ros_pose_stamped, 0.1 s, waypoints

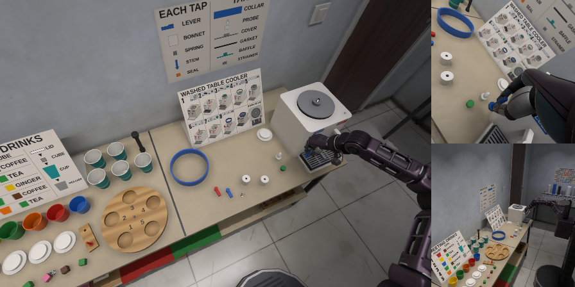R 559 -279 214, 0 1 -100, 95 32 0, 0, tips 13 32 104, 14 47 106, 6 38 53, -8 35 48, -18 35 43. Base. Camera 310 260 988, 48 -23 -85, -41 -91 2
pose: {position: {x: 0.5591, y: -0.2788, z: 0.2138}, orientation: {x: -0.584, y: -0.812, z: -0.003, w: 0.002}}
gripper: {position: 0.0000}
thumb: {thumb_x: 0.0131, thumb_y: 0.0317, thumb_z: 0.1044}
index: {index_x: 0.0140, index_y: 0.0470, index_z: 0.1057}
middle: {middle_x: 0.0056, middle_y: 0.0380, middle_z: 0.0527}
ring: {ring_x: -0.0081, ring_y: 0.0354, ring_z: 0.0476}
little: {little_x: -0.0182, little_y: 0.0348, little_z: 0.0430}
base: {forward: 0.0000, left: 0.0000, turn_left: 0.000}

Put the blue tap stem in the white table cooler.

pose: {position: {x: 0.5586, y: -0.3048, z: 0.2373}, orientation: {x: -0.584, y: -0.812, z: 0.001, w: 0.004}}
thumb: {thumb_x: 0.0144, thumb_y: 0.0406, thumb_z: 0.1014}
index: {index_x: 0.0153, index_y: 0.0373, index_z: 0.1024}
middle: {middle_x: 0.0056, middle_y: 0.0380, middle_z: 0.0526}
ring: {ring_x: -0.0082, ring_y: 0.0337, ring_z: 0.0492}
little: {little_x: -0.0177, little_y: 0.0339, little_z: 0.0439}
base: {forward: -0.0006, left: -0.0005, turn_left: -0.001}
